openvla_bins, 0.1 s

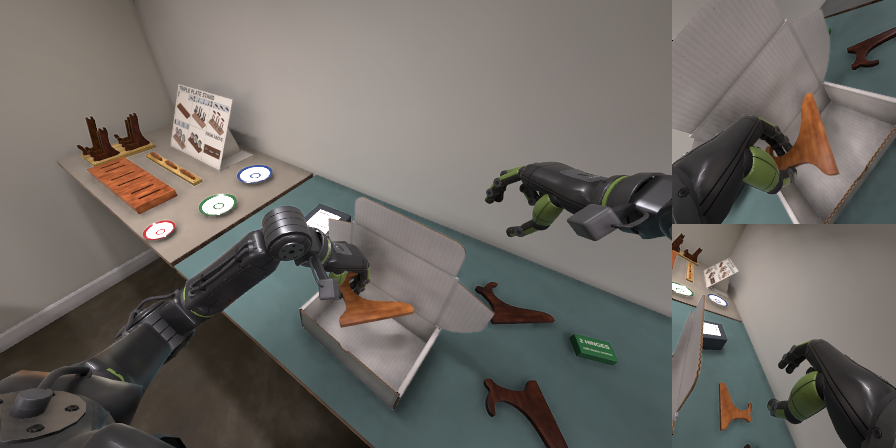R 283 -18 440, -10 43 90, -21 -89 40, 48, tips 15 15 124, 24 78 125, 6 79 125, -10 40 66, -21 39 60. L 25 138 547, -1 75 66, -88 31 -36, 20, tips 15 -28 124, 24 -63 126, 6 -63 125, -10 -43 55, -22 -42 51. Base. Camera 591, 0 -75 -66

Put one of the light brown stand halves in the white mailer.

128 128 128 128 128 128 128 128 128 128 128 128 128 128 128 128 128 128 128 128 128 128 130 129 128 128 128 128 14 128 128 128 128 128 128 128 128 128 128 128 128 128 128 128 128 128 128
